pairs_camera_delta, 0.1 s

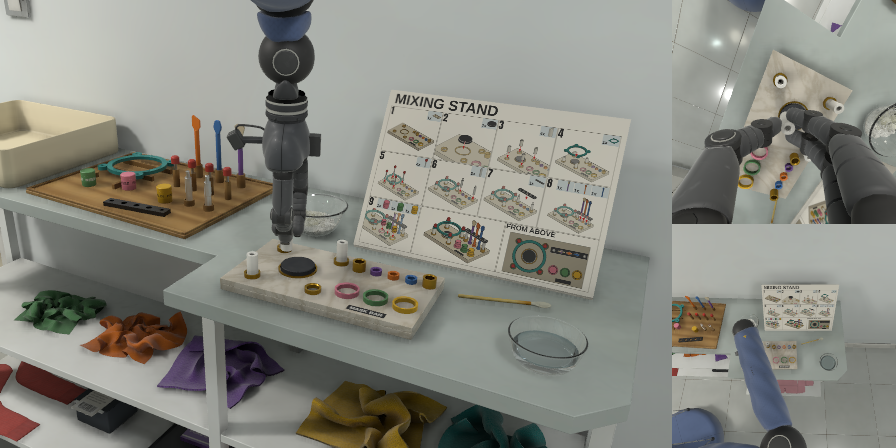R -77 4 1017, -3 89 46, 6 -46 89, 3, tips 0 -13 177, 15 12 178, -15 13 179. Base. Camera 518, 3 -92 -40

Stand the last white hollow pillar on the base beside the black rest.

position x=+34 y=+22 z=-33 rotation rx=-0.3 ry=+0.2 rz=-0.2 grip=-3 thumb thumb_x=+0 thumb_y=+9 thumb_z=-3 index index_x=+0 index_y=-7 index_z=-2 middle middle_x=+0 middle_y=-8 middle_z=-3 | base forward=+0 left=+0 turn_left=+0.0
